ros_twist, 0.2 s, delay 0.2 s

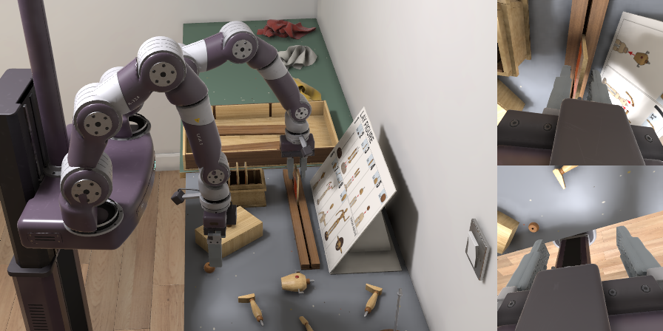R 325 -130 1005, 0 0 -100, 0 -100 0, 94. L 513 340 896, 1 1 -100, 99 12 1, 26. Base. Camera 481 -1432 2114, -5 83 -56, 100 5 -2

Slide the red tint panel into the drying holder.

right_twist: {linear: {x: 0.000, y: 0.000, z: 0.000}, angular: {x: 0.00, y: 0.00, z: 0.00}}
right_gripper: {position: 0.094}
left_twist: {linear: {x: 0.000, y: 0.003, z: -0.002}, angular: {x: 0.00, y: 0.00, z: 0.00}}
left_gripper: {position: 0.000}
cmd_vel: {linear: {x: 0.000, y: 0.000}, angular: {z: 0.00}}
